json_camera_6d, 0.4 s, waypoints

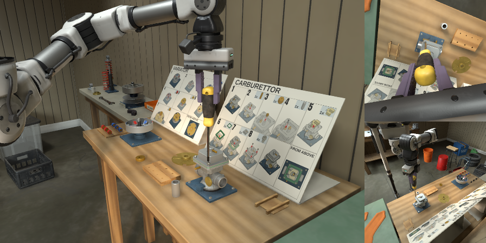R 66 -59 734, 3 95 32, -90 -11 42, 31. Base. Camera 462, -3 -95 -32
{"arm": {"position": [0.066, -0.059, 0.734], "rotation": [-0.433, 0.304, -0.848, -0.901, -0.113, 0.420], "gripper": 0.031}, "base": [0.000, 0.000, 0.000]}

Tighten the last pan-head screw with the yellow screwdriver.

{"arm": {"position": [0.066, -0.060, 0.735], "rotation": [0.440, 0.275, -0.855, -0.897, 0.177, -0.405], "gripper": 0.022}, "base": [0.000, 0.000, 0.000]}
